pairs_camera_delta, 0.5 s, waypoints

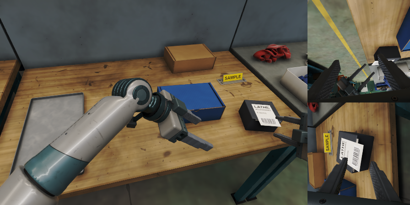R 438 85 673, 1 -7 100, -8 99 7, 51. L 139 88 567, 72 41 56, -17 -68 71, 85. Base. Camera 612, 5 -73 -69

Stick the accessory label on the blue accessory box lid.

R: position x=-1 y=+11 z=+13 rotation rx=+1.1 ry=+0.2 rz=-0.1
